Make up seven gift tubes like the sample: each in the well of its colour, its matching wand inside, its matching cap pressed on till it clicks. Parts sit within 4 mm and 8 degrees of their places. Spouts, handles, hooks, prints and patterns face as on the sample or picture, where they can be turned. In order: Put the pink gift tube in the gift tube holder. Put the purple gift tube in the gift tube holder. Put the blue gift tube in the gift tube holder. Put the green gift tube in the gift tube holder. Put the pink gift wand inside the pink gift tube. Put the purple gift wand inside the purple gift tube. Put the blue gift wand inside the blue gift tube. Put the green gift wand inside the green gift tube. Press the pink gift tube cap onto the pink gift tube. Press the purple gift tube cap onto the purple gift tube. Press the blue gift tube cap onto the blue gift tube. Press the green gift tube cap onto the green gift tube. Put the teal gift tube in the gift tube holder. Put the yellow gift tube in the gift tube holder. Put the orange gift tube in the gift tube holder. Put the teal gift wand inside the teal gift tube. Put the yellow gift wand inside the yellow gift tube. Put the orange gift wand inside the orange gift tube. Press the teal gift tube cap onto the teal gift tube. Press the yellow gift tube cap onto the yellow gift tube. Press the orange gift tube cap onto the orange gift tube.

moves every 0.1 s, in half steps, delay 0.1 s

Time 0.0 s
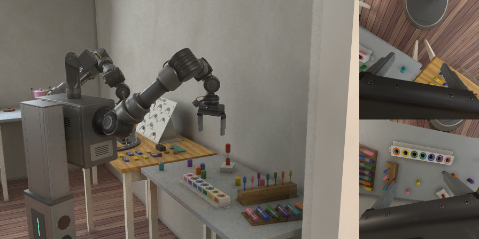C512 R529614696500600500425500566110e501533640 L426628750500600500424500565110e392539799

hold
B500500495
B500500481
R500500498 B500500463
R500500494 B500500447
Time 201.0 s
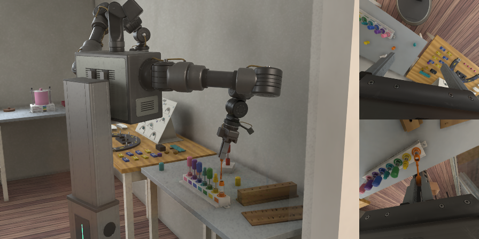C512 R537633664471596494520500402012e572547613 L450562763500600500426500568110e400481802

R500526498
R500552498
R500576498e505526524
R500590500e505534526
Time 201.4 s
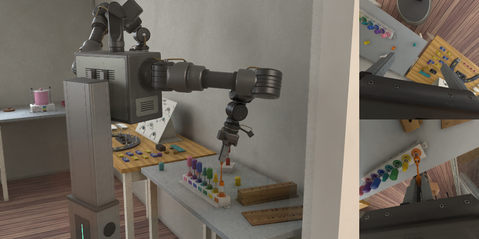C512 R537640664471595494520500402012e573551615 L449562763500600500426500568110e400481802

R500586500500500498500e503538524
R500568500e499538516
R500546498
R500522500
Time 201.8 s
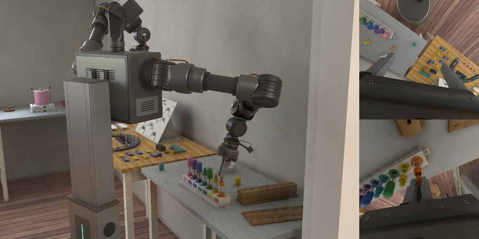C512 R537655664471596494520499402012e573558619 L450562764500600500426500568110e400481802

hold
hold
hold
R500500500500500500525
hold
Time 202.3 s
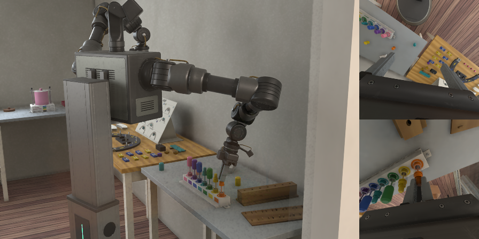C512 R537657664472596494520500402012e573558619 L450562763500600500426500568110e400481802

hold
hold
hold
hold
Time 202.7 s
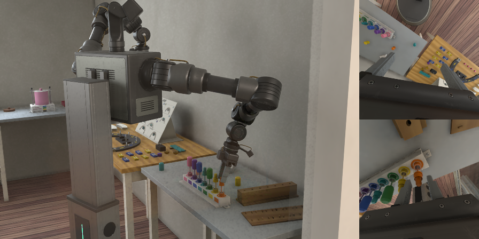C512 R537657664472596494520500402037e573559619 L450562763500600500426500568110e400481802

R500496500
R500482500
R496466504
R485446525500506500500
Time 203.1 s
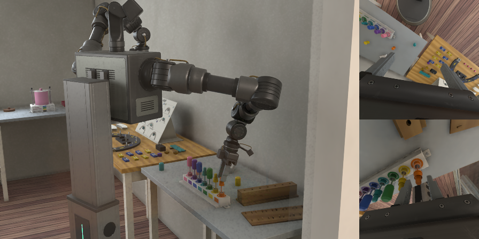C512 R537654664472596494520500402037e573557618 L450562763500600500426500568110e400481802

R470436549500510498500
R455444574500512498500
R445462592498512498500e522492607
R438478602498514500500
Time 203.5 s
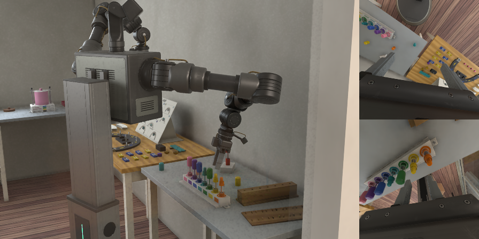C512 R529644677473596496513500401037e576555631 L449561763500600500426500568110e400481802

R436486604500514500500
R436494602500514500500
R436498602500514500500
R436504602500514498500
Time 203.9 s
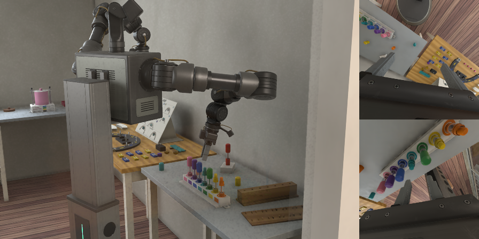C512 R517642697473596498503499400037e576557657 L450562763500600500426500568110e400481802

R436506602502514498500e471514623
R436510602500514498500e463512621
R438512602500514500500e456516612
R438516602500514500500e450520606
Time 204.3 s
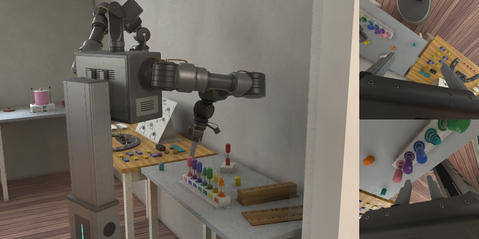C512 R506643714474596500495499400037e571559675 L449562763500600500426500568110e400481802

R438518602502514500500e446520598
R438518600502514500500
R438522600502514498500
R438524598502514498500
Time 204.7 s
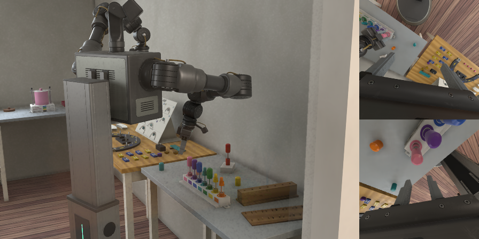C512 R493647734474596503485499401037e560563696 L450562763500600500426500568110e400481802

R438528598502514500500
R440532598502514500500
R442536596502514500500
R442540596502514498500
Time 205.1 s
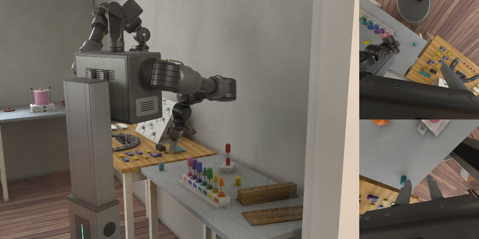C512 R481653753474597505476499403037e546568711 L449562763500600500426500568110e400481802

R445546592502514500500e410524559
R447556586
R455564574
R470558551
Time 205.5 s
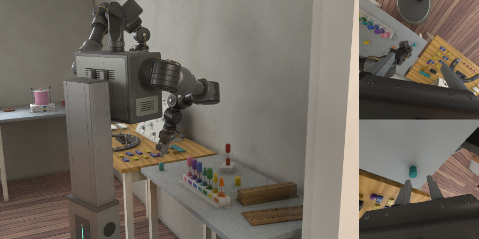C512 R469664773475596508469499405037e523575724 L449562764500600500426500568110e400481802

R487546526
R500526508502502498500
hold
hold
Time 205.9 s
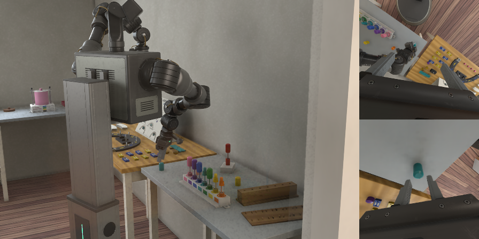C512 R467670776475597508469500405037e517578725 L449562763500600500426500568110e400481802

R500500500500500500500
R500500500
R500514500
R502538498
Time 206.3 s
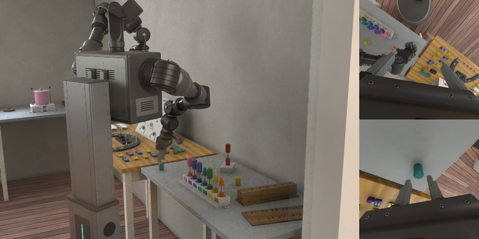C512 R467671776476597508468500405037e517579725 L449562764500600500426500568110e400481802

R502554496
R502552498
R500534498
R498516500
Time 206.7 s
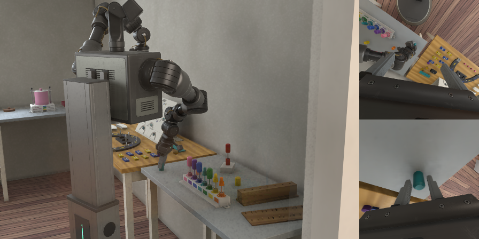C512 R467680776475597508469500405037e513584724 L450562763500600500426500568110e400481802

hold
R500500500
hold
R502500500500500500463
hold
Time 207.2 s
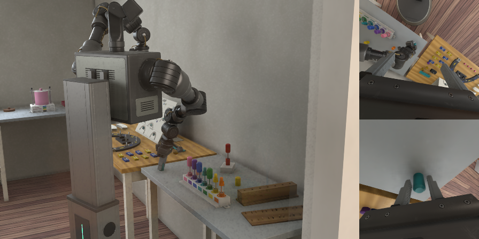C512 R467681776475597508469500405036e513585724 L449562763500600500426500568110e400481802

R500500500
hold
R498496498
R500482498
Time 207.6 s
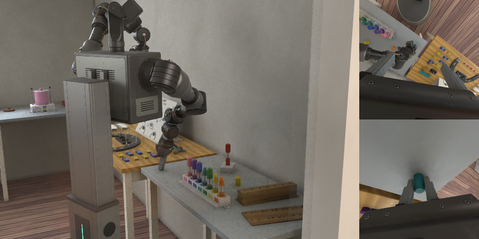C512 R467681776475597508469500405024e513585724 L449562763500600500426500568110e400481802

R504464494
R515438481
R525420461e577452485
R542414440
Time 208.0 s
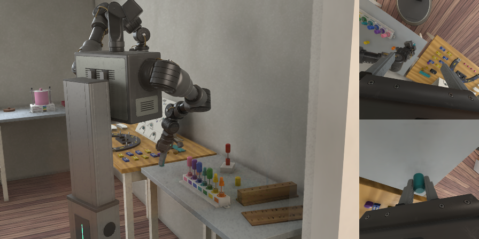C512 R470670772476597509468501405024e522579723 L449562764500600500426500568110e400481802

R551422424
R557430414
R557440410
R559446408
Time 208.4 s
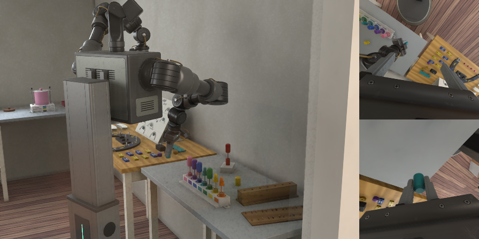C512 R480656757476597509468501405024e542571713 L450562763500600500426500568110e400481802

R560452406
R564456404e579464425
R564462402
R566466400
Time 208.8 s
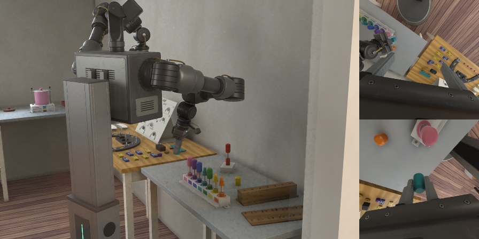C512 R492647739476597509468501405024e557565699 L449562763500600500426500568110e400481802

R566470398
R566474400
R566480400
R566488398
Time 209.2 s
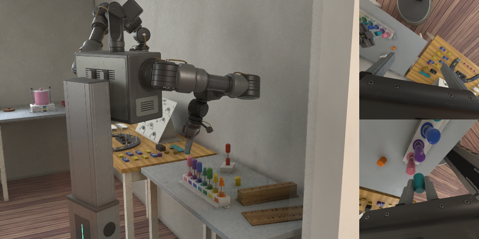C512 R504642722476597509468501405024e567562684 L450562763500600500426500568110e400481802

R566498398e539484373
R562516402
R555532416
R538542439
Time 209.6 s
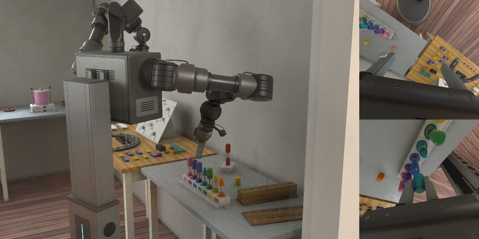C512 R516643703475597508469500405024e575559659 L450562763500600500426500568110e400481802

R521538471
R506526492
hold
hold
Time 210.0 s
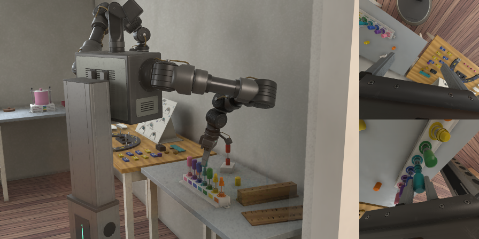C512 R521650697475597508469500405024e575563648 L450562763500600500426500568110e400481802

hold
R500498498
hold
R500502500498500498500
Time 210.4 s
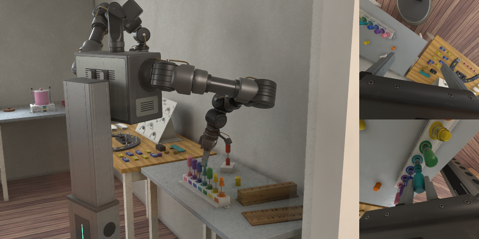C512 R520649697475597508469500405024e575563648 L449562763500600500426500568110e400481802

R498512500495500486500
R496524500489500472500e488506594
R492528502487500462500e479498639
R492524506487500462500e466486661
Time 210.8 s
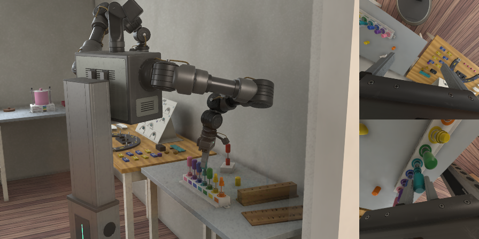C512 R520653696490599503468500405024e573564663 L450561763500600500426500568110e400481802

R496516506491500474500e470490615
R500508502e484494551
R508504494
R512502490502500502500
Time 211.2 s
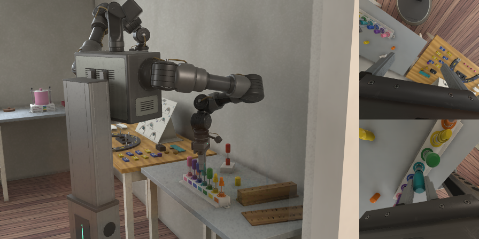C512 R519655698502600499468499405024e569562677 L449562764500600500426500568110e400481802

R510504492505500514500
R506506498509500528500
R500508500513500538500
R500508502515500539500
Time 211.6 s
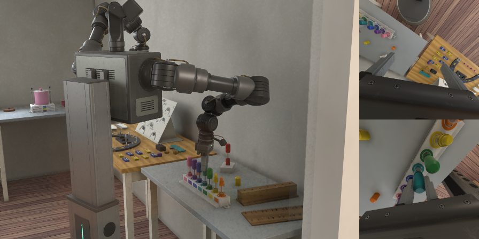C512 R521657696487599503468499405024e574563660 L449562764500600500426500568110e400481802

R500506500511500526500
hold
hold
hold
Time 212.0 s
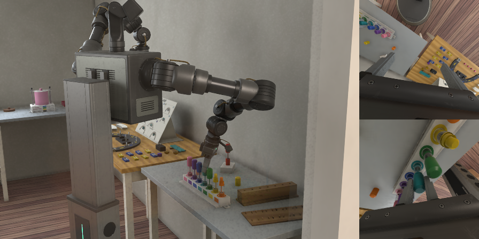C512 R521657696476597508469500405024e575565649 L450561763500600500426500568110e400481802

hold
hold
hold
R500502498
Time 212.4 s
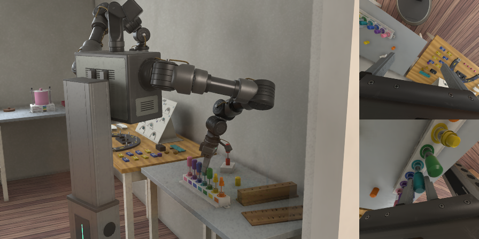C512 R521657696476597508469500405024e575565650 L449562763500600500426500568110e400481802

R498510500
R496520502
R496524504
R496530500
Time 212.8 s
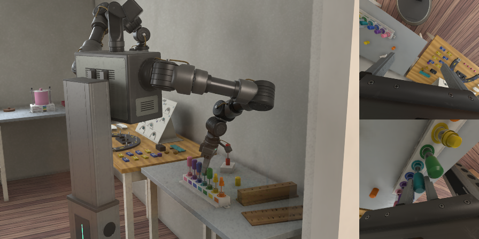C512 R520658697476597508469500405024e575565650 L449561763500600500426500568110e400481802

R498532498
R500528496
R502508498
R502490496
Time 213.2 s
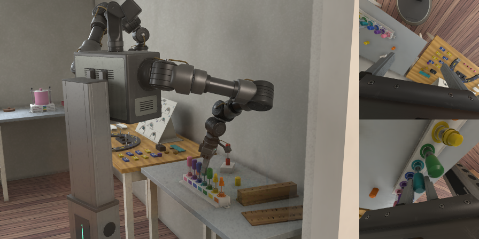C512 R520659697476597508469500405024e574566650 L449562763500600500426500568110e400481802

R502486498
hold
hold
R498496500
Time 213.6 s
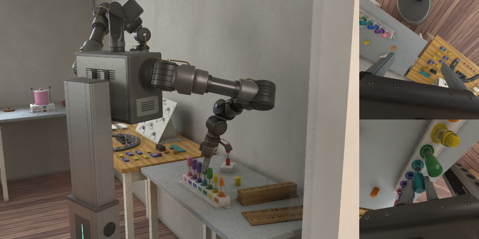C512 R521657697476597508468500405024e575565650 L450562763500600500426500568110e400481802

hold
hold
hold
hold
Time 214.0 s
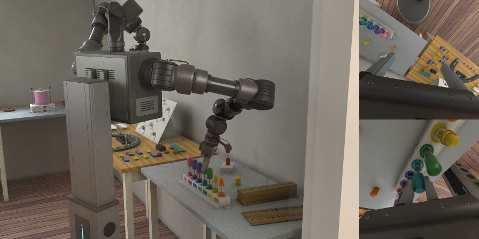C512 R521657697476597508469500405024e575564650 L450562763500600500426500568110e400481802

hold
R498506500
R498512500
R500512500
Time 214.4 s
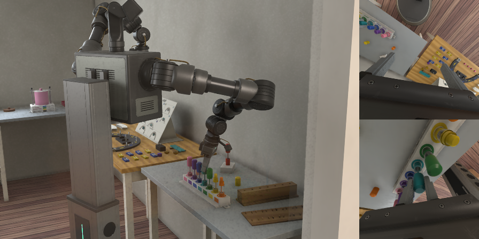C512 R520658697476597508469500405024e575565650 L449561763500600500426500568110e400481802

hold
hold
hold
hold
hold
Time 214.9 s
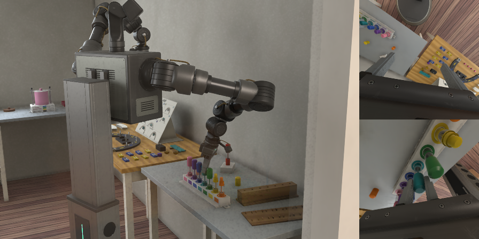C512 R521658697476597508469500405024e575566650 L450562763500600500426500568110e400481802

R500500500500500500513
hold
hold
hold
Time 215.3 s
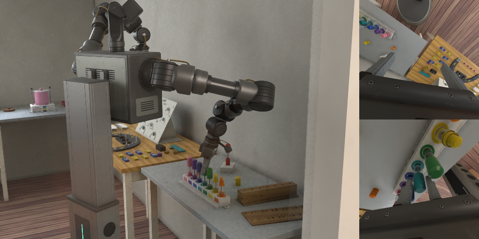C512 R521659697476597508469500405037e575566650 L450562763500600500426500568110e400481802

hold
R500490500
R500474500e506476502
R504456502
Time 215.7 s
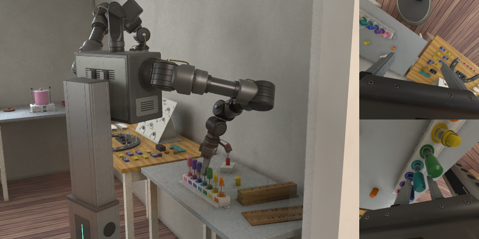C512 R521656697476597508468500405037e575564650 L450562763500600500426500568110e400481802

R510446504
R533462517
R565490532
R588518545
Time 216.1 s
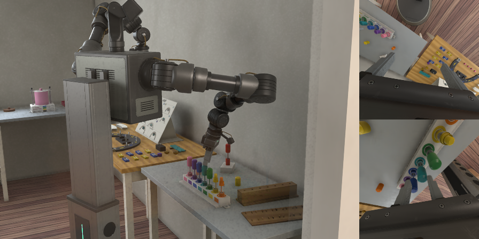C512 R527649700476597508469500405037e576558649 L449561763500600500426500568110e400481802

R598536552
R600546552e497510526
R598554552e495514536
R592558547e492520544
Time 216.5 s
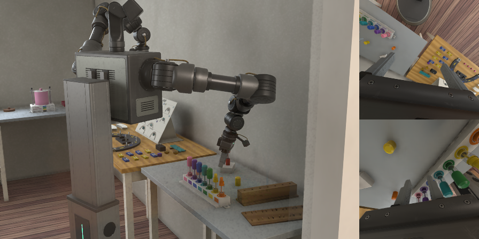C512 R546658710475597508469499405037e576559653 L450562763500600500426500568110e400481802

R586562543e488528548
R571558535
R547548524
R522532511
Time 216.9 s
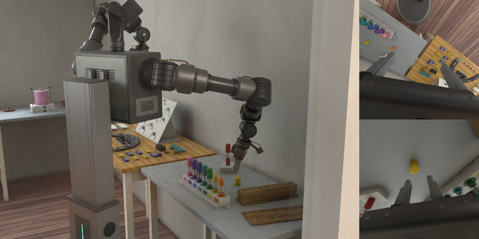C512 R559668717475597507469499405037e574564660 L450561763500600500426500568110e400481802

R508514504
hold
hold
hold
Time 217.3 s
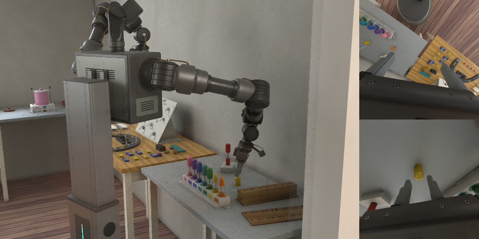C512 R561670718476597508469500405037e573566663 L449562763500600500426500568110e400481802

R498526500
R498550500
R498556498
R500544500502500500500
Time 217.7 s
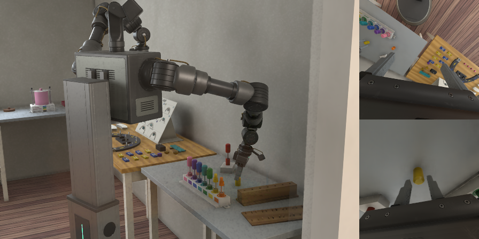C512 R561678718475597507469499405037e571571665 L450562763500600500426500568110e400481802

R500524500
hold
R500500500500500500500
hold
hold
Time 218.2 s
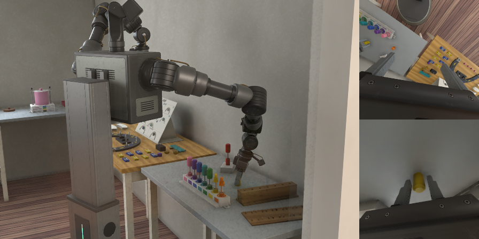C512 R561681717475597508469500405037e570573665 L449562763500600500426500568110e400481802

R500500500500500500462
hold
hold
hold
hold
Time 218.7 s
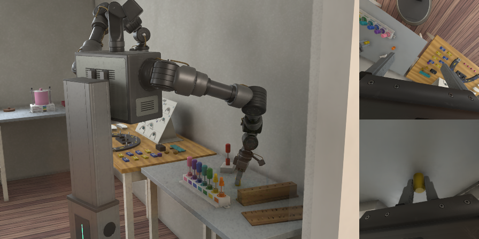C512 R561681717475597508469500405024e570573665 L449562763500600500426500568110e400481802

hold
R498492500
R496480496
R487464481
R472450459
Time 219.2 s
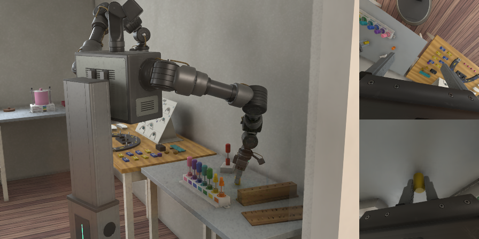C512 R560678716476597508469500405024e571571663 L450562764500600500426500568110e400481802

R456440438e523458427
R447436424e519458417
R443438420e515458419
R441438420e509462416
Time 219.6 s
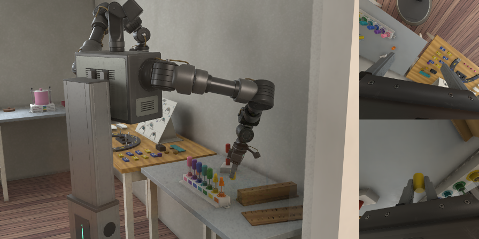C512 R551666703476597509469501405024e575563647 L450561763500600500426500568110e400481802

R441442418
R441442418
R441446418
R441450420
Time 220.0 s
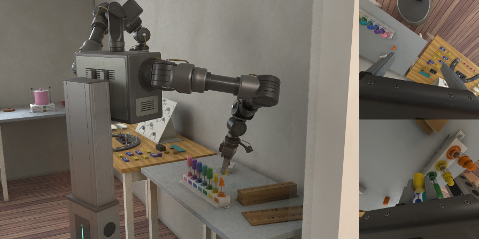C512 R539654687476597509469500405024e575557631 L450562763500600500426500568110e400481802

R449464430
R462482447
R477494469
hold
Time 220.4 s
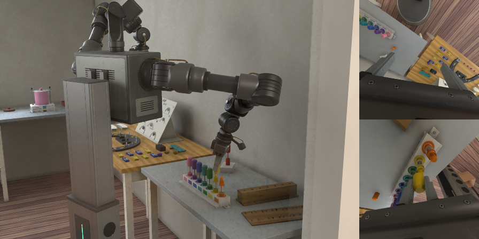C512 R531649676476597508469500405024e574556621 L449561763500600500426500568110e400481802

hold
hold
hold
R500512500503500514500
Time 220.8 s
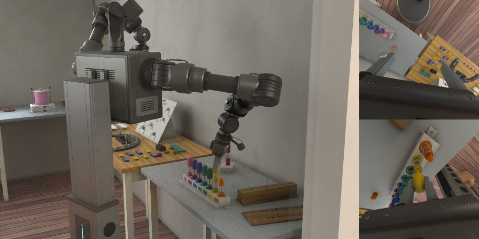C512 R531649675475597508469500405024e574556621 L450562764500600500426500568110e400481802

R504522500509500530500
R508528498513500538500
R510524496515500537500
R508516496509500524500
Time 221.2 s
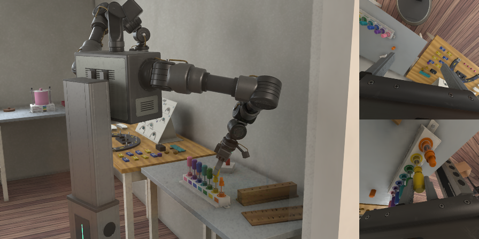C512 R532654675455588514469499405024e572558615 L450562763500600500426500568110e400481802

R502508500
R492502504
R486500505500500496500
R488504504497500484500e505496514
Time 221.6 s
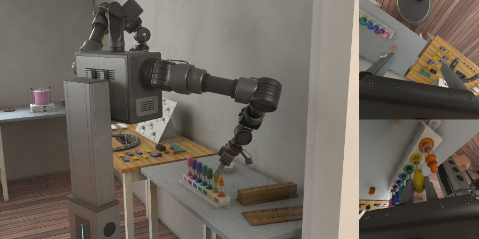C512 R531655676451586516469500405024e571559615 L449562763500600500426500568110e400481802

R494508502491500472500
R498510500487500464500
R502510500487500464500
R502508502491500476500
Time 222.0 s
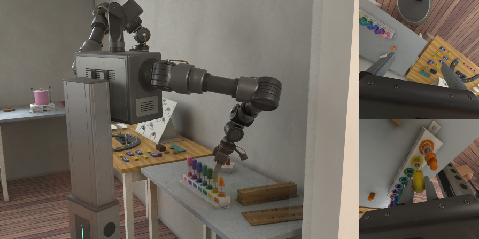C512 R531657676468594510469500405024e573559619 L450561763500600500426500568110e400481802

R500504502496500488500
hold
R500500496500500500500
hold
